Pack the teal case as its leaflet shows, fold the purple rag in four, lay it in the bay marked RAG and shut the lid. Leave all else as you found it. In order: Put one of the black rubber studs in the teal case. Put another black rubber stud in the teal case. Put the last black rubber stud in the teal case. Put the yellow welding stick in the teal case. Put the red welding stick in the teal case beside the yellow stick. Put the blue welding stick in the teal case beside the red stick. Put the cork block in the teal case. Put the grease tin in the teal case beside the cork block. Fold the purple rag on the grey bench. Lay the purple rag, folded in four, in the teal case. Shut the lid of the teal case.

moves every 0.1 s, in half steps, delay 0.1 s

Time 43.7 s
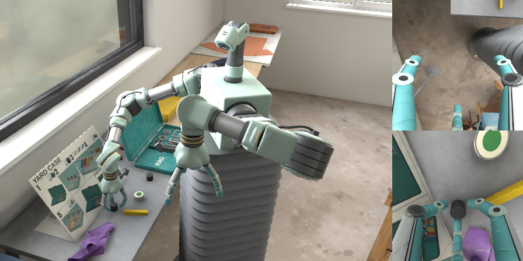C531 R417769529500600500547500412040t500473647i525514647m475514647e429680592 L498665438500600500473500596142t500582647i571459647m429459647e560612405

Rt500505500i494497500m505497500
Rt500505500i494497499m505497499
Rt500505500i494497499m505497499
Rt500501500i498499499m502499499
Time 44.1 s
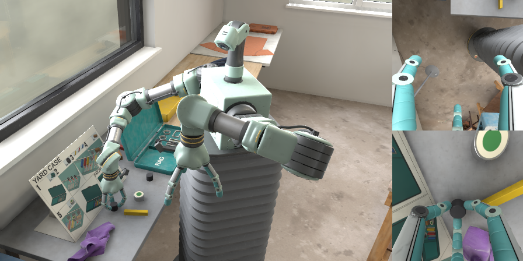C531 R417769529500600500547500412029t500478647i519511647m480511647e429680592 L498665437500600500473500596142t500582647i571459647m429459647e560612405

Rt500503498i494497497m506497497
Rt500507497i489494495m511494495
Rt500510496i486493494m514493494
Ri487493494
R502488502t500509496
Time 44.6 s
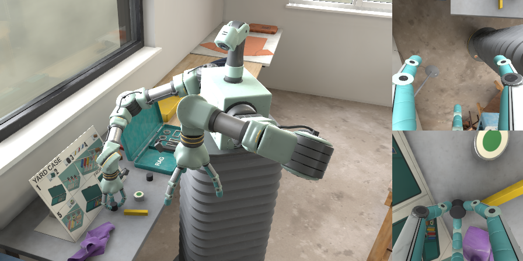C531 R417769529500600500547500412026t500479646i518510646m481510646e429680592 L498665437500600500473500596142t500582647i571459647m429459647e560612405

R502470502
R504446511
R508426526
R518424558500502500500
